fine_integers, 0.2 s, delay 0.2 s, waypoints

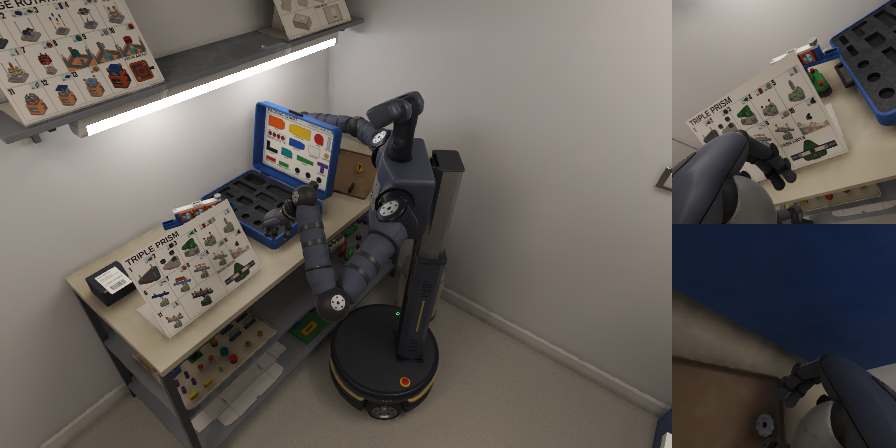R 499 -616 61, 0 0 -100, 74 67 0, 39, tips 15 20 124, 24 74 125, 6 74 125, -10 40 66, -21 39 59. L 437 202 279, 0 0 -100, -94 34 1, 21, tips 15 -29 125, 24 -65 125, 7 -65 125, -10 -41 66, -21 -39 60. Base. Camera 246 1231 1192, 1 -77 -64, -100 -3 2
49920,-61602,6094,12693,28732,66,3897,1496,2000,12378,2384,7383,12505,636,7411,12517,-1001,4036,6607,-2100,3870,5934,43689,20238,27932,18006,-25706,-62,2144,1475,-2889,12466,2392,-6518,12546,676,-6548,12500,-978,-4071,6572,-2106,-3930,5952,0,0,0

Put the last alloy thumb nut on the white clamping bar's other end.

50002,-61543,5973,12761,28742,2,3867,1505,1982,12379,2382,7387,12503,634,7414,12513,-1006,4046,6616,-2070,3861,5925,43695,20254,27919,18076,-25650,-58,2242,1461,-2843,12488,2406,-6559,12494,677,-6534,12493,-980,-4071,6573,-2169,-3939,5898,0,0,-9
